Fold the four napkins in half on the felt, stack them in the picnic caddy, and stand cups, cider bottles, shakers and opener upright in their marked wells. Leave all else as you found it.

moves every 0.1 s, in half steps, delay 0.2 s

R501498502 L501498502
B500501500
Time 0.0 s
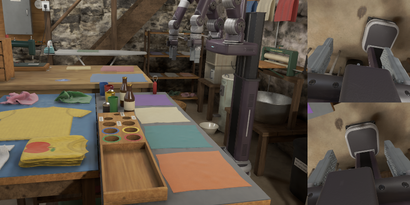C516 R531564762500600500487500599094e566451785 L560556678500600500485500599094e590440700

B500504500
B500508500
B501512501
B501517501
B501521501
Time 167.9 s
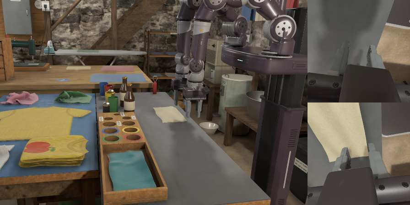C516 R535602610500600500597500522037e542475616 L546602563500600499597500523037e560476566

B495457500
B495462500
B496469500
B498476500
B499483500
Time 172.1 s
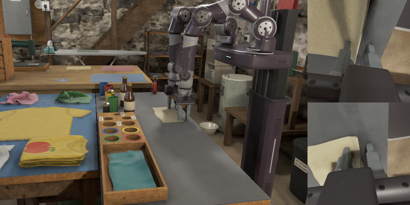C516 R528618641500600500597500522025e534492643 L540619594500600499597501523024e554493594

R493502499 L495500498
R495502498500500500492 L495500498500500500494
R493502499 L495500498
R493502499500500500497 L495500498500500500495
R493502499 L493500499
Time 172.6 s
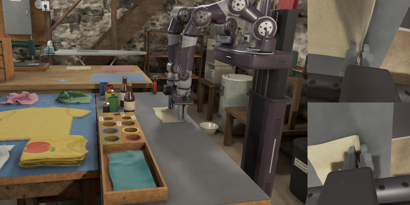C516 R527618640500600500597500522010e533492643 L538619594500600499597500523012e553493594

R493502499 L493500499500500500504
hold
hold
L500500500
R500502500500500500495 L500500500501500502495
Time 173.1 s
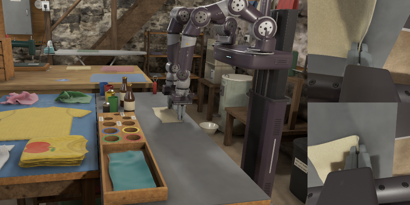C516 R526618640500600500597500522005e533492644 L537619594500600499597500523006e553493594

hold
hold
hold
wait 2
R495486498 L497486499
R490472498 L492470497
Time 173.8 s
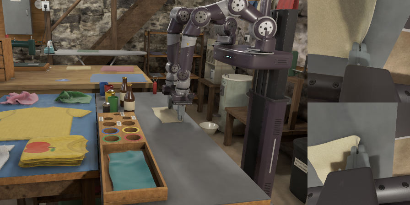C516 R526618640500600500597500522002e533492644 L537619594499600499597501523002e553493593

R489462497 L490462498
R491458496 L488458499
R489456497 L485454497
R485454497 L482454496
R479450495 L481452494499500498500
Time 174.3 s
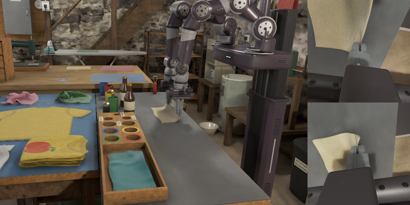C516 R522609639500600500597500522002e533483645 L533609593499600499597501523002e554484592

R477446494 L476448492
R474446493 L473444492
R473446492 L471444492
R470448491 L473448492
R470450491 L469450489
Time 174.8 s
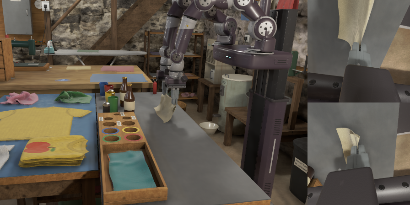C516 R515594637500600500597500522002e536471647 L526594591500600499597500523002e556474591

R470454491 L471454488
R470456491 L472456490
R475462491 L473462492
R475464491 L475466491
R477468491 L477468491
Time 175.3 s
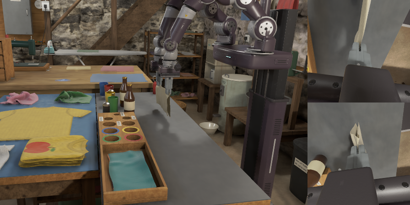C516 R507582634500600500597500522002e539465649 L518582588500600499597500523002e558467589

R480474492 L480472492
R488484495 L488484495
hold
hold
hold
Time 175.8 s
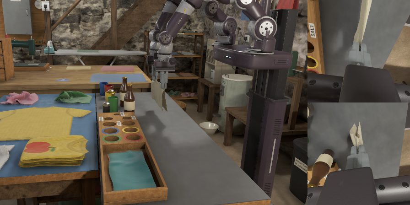C516 R502577633500600500597500522002e539463650 L513577586500600499597500523002e558466587

hold
hold
R504500503 L504498503
hold
hold
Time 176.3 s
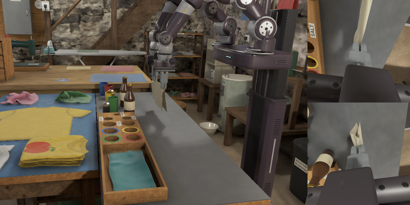C516 R502577633500600500597500522002e539463650 L513577586500600499597500523002e558466588

hold
hold
hold
hold
hold
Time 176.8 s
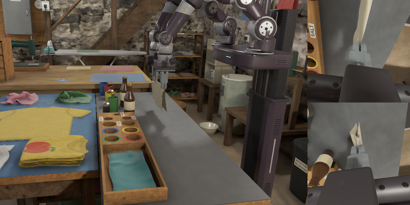C516 R502577633500600500597500522002e539463650 L513577586500600499597500523002e558466588

hold
hold
hold
hold
hold
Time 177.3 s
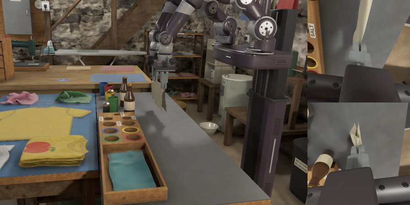C516 R502577633500600500597500522002e539463650 L513577586500600499597500523002e558466588

hold
hold
hold
hold
B500502500
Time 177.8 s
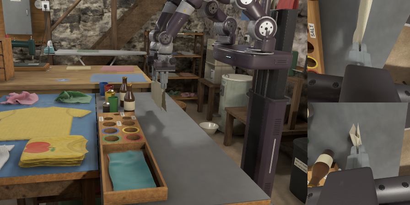C516 R502577633500600500597500522002e539463650 L513577586500600499597500523002e558466588

B501508500
L502500499 B502517500
B503525500
B504532500
B504538500
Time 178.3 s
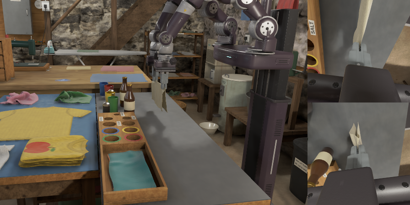C516 R503577627500600500597500522002e540463643 L514577581500600499597500523002e559466581

B505544500
B506550500
B506555500
B507560500
B507563500
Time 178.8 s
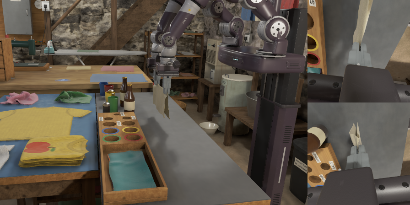C516 R506577601500600500597500522002e543463618 L517577555500600499597500523002e561466556

B507566500
B508568501
B508570501
B508570500
B508570500
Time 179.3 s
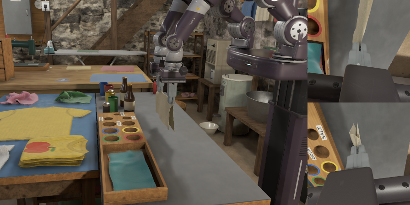C516 R510577564500600500597500523002e547463581 L521577517500600499597500523002e566466519

B508569500
B508566500
B507563500
B507560500
B506556500
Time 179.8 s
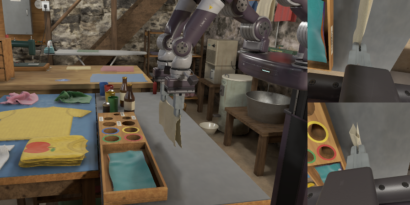C516 R514577526500600500597500523002e551463544 L525577480500600499597500523002e570466481

B506550500
B505545500
B504538500
B503531500
B503525500
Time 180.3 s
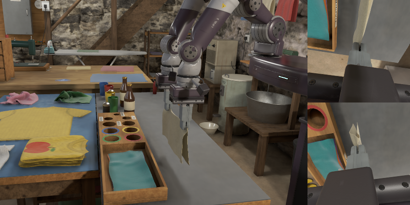C516 R517577499500600501597500523002e554463517 L528577453500600499597500523002e573466455

B502517500
B501510500
hold
hold
hold
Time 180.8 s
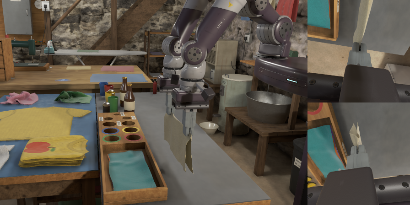C516 R518577491500600500597500523002e555463509 L529577444500600499597500523002e574466446

hold
hold
hold
hold
hold
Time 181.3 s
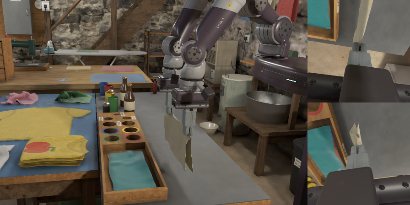C516 R518577492500600500597500523002e555463509 L529577445500600499597500523002e574466446

hold
hold
hold
hold
R489498497499500503500 L489498497499500503500
R476498492499500507500 L476498492499500507500
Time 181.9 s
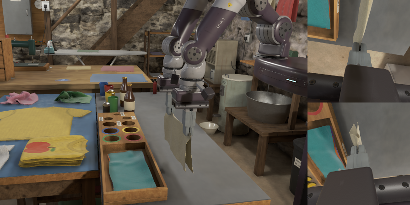C516 R518577492500600500597500523002e555463509 L529577445500600499597500523002e574466446

R469498489497500508500 L469498489498500510500
R467498488496500509500 L467498488498500510500
R465498489497500511500 L465498489498500510500
R464498487498500513500 L465498489498500510500
R460498487498500513500 L460498487498500513500
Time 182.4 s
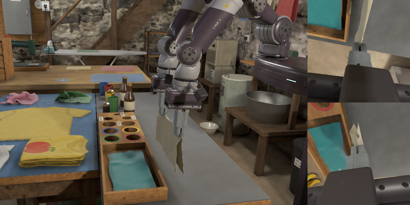C516 R510577489493600498597507522002e553466508 L521577442493600498597508523002e572468445

R457498486498500513500 L457500486498500513500
R454498486498500513500 L454498486498500514500
R451500485496500513500 L451498485497500515500
R450500486497500515500 L447498485497500515500
R448498487497500515500 L448500487497500515500
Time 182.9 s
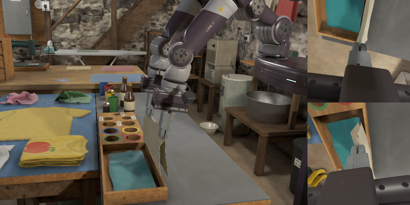C516 R497577485482598496596519522002e551471508 L508577438481598496595519522002e569473443

R448498487497500515500 L448500487497500515500
R448500487497500515500 L448498487496500513500
R451500488496500513500 L451500488498500513500
R451502489498500513500 L451502488498500513500
R453504488498500513500 L453506488498500513500
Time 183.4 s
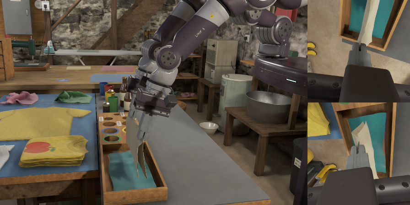C516 R482578481469595493593531521002e548478507 L493578434470595493592531522002e566480442

R456506489497500511500 L456506489497500511500
R460506492498500510500 L460506492498500510500
R463506494498500510500 L462506493498500510500
R467506493497500508500 L467506493498500510500
R469506493497500508500 L470506495497500508500
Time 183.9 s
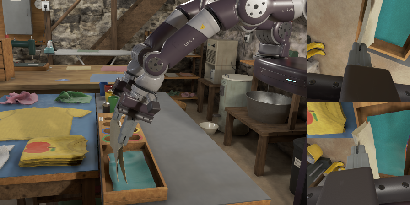C516 R469580478461592491589540521002e545488506 L480580431461592491589540521002e562490441

R472506494499500507500 L470504495497500508500
R475508495499500507500 L475506495497500508500
R490512498 L490512498
R505516502 L505516502
R513518504 L513516504
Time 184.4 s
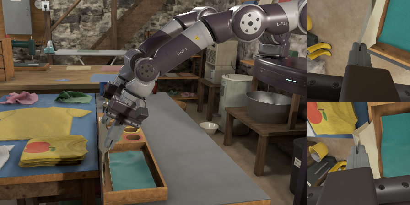C516 R462583476456589490587545520002e544498506 L473583429456589490587545520002e560499441

R517518502 L515516503500500500500
R520516503499500498500 L520518503501500497500
R521516505501500497500 L522520504
R526518507502500495500 L526518507500500496500
R531522507 L531520507502500495500
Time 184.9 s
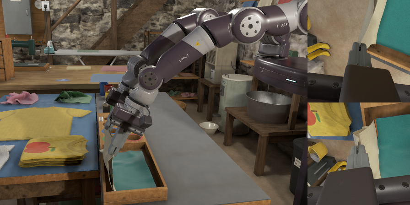C516 R466588477457590490588544520002e544498506 L477588430457590490587545521002e561499441

R531522508500500496500 L531520507502500495500
R531522508502500495500 L531522507502500495500
R531524508502500495500 L533526507502500495500
R531526507500500496500 L533526507
R531526508500500496500 L531526507500500496500
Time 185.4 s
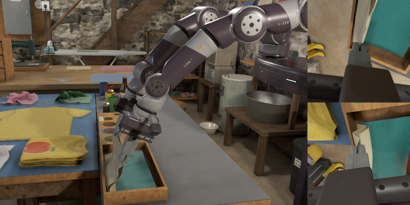C516 R474595479461592491590540521002e545497506 L485595432461592491589540521002e562499442

R533526507501500497500 L531524507500500496500
R531524507501500497500 L533526507500500496500
R531524507500500496500 L531524507501500497500
R531522507 L529522508503502496500
R526520507501500497500 L526520507
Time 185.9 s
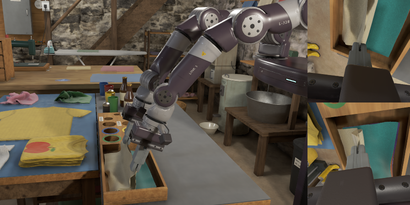C516 R482603481465593492591536521002e545498505 L493603434465593492591536521002e562500442

R526520507 L525520505501500497500
R525518505501500497500 L525518505
R523514506 L523514506501500497500
R523514506499498498500 L522514507
R521514505499498498500 L519512506
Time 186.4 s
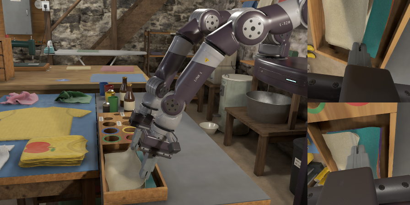C516 R488608482467594492592534521002e545499505 L499608435467594493592534521002e563501443

R518512504499500498500 L518512504502500499500
R513506502 L513506502
hold
L503498501
hold
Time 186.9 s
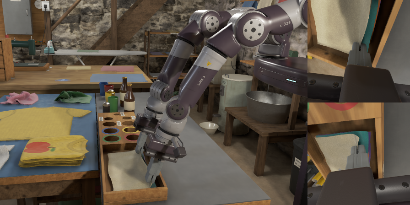C516 R491611483468594491592533521002e545500505 L502611436468595494592532522002e563501443

hold
hold
hold
L502496499
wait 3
R504494500500500500510 L503496501500500500510
R507492501500500500514 L505492502500500500514
R507490501 L505490502
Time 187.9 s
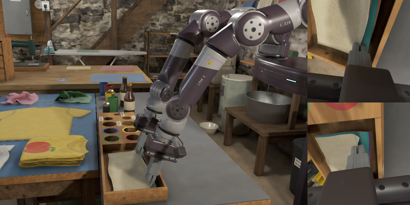C516 R491611483468595491592533521002e545499505 L502611436468595494592532522012e563501443

R507488501 L508488503
R508480503500500496500 L508478503503502496500
R511468503498498492500 L511468503505502493500
R513464502499498489500 L513464502506500490500
R515464503500498487507 L515466503505500488507
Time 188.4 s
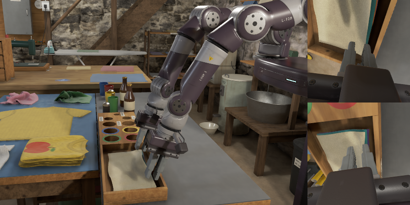C516 R493606483471595491593530522016e545494505 L504606436470595496593530522016e563496442

R518464509502498486500 L516464505502500487500
R518464513505500484508 L521464505501500484506
R521464518507500483500 L523464509501500481500
R523464522509500482506 L525464509502500478506
R523462526510502481500 L527462508502500478500
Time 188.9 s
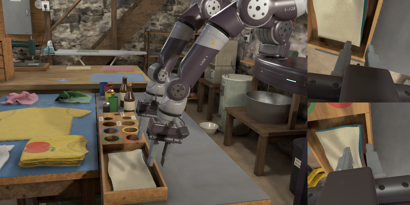C516 R497597486485599493596516523029e546486507 L508597438484599499596516522029e564488442

R521464527510502481500 L527464508501500479500
R512478519505502488500 L517478507500500487500
R505492509502500495500
hold
hold
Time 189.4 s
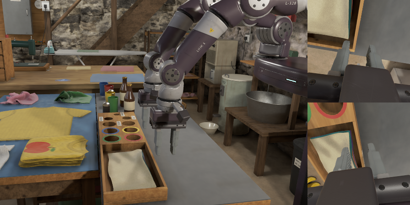C516 R501590491498600499597503523035e546481509 L513590440497600500597503522035e564484443

hold
hold
R506484515501500497506 L511482503501500497506
R509470529503498496512 L518468509500500496512
R509462538501496497500 L522462511
R509464543501496497506 L521464509499500498506
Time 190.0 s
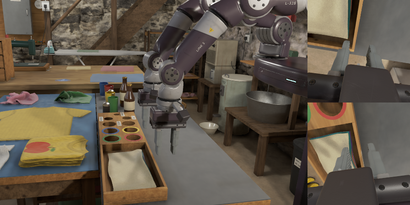C516 R501588493499600500597501523047e546478511 L514588440499600500597501523047e565481443

R506464546500496500500 L520466508
R503466548500498500505 L518468509502500499505
R502470551 L517468507
R501472554502500499505 L515470508500500500505
R500474552 L515474508
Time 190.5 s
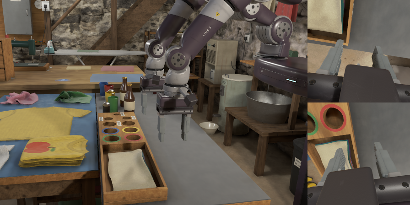C516 R503579505500600499597500526058e548469520 L519579443500600500597500523058e569471445

R500476552500502500504 L514478506499500498504
R499478550 L512480505
R498480548502502499504 L507480505500500500504
R499484546502502499500 L507482505
R498486544500504500503 L508486503500500500503
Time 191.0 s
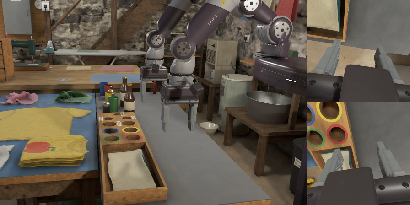C516 R502573520500600499597500525071e549464528 L522573445500600500597500523071e572466446

R497486542 L506486503
R496486540501502502500 L506488503
R499492523
R501496506
R502498499
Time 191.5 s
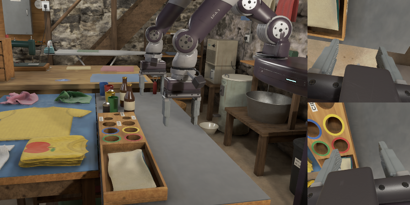C516 R501569531500600499597500523074e549462535 L523569446500600500597500523074e574463446

hold
hold
hold
hold
L504498498
hold
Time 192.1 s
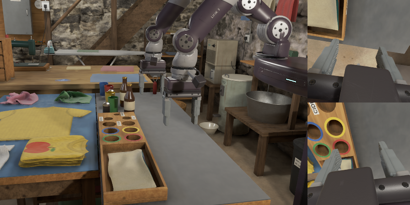C516 R501569532500600500597500523074e549462535 L523569446500600500597500523074e574464446

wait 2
B500499500
B501494500
R503498501 B502488500
B503482500
B505476500
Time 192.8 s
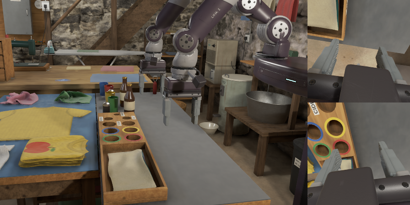C516 R500569532500600500597500523074e548462537 L523569446500600500597500523074e573463449

B506470500
B506465500
B507460500
B508456499
B509450499
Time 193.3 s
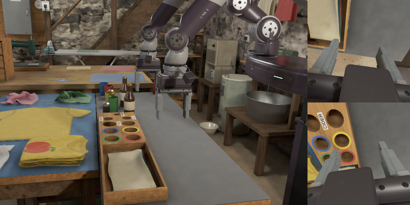C516 R494569548500600500597500523074e541462553 L516569461500600500597500523074e566464465

B510446500
B511442500
B512439500
B512436500
B512434499
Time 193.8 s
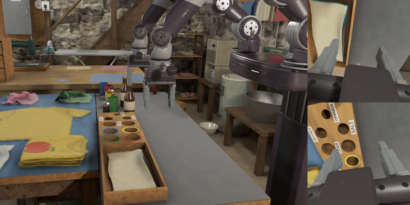C516 R482569575500600500597500523074e529462582 L504569489500600500597500522074e553464493

B512432499
B513430500
B513429500
B513429499
B513429499
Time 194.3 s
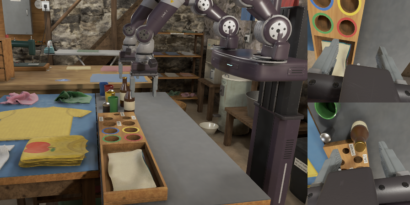C516 R467569611500600500597500523074e514462617 L489569524500600500597500522074e538463529

B513430500
B513431500
B512433500
B512435500
B512438500
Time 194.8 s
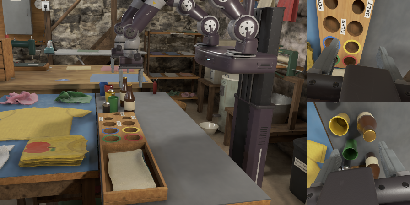C516 R451569647500600500597500522074e499462653 L474569561500600500598500522074e523463565

B511441499
B510445499
B509449500
B509453500
B508458500
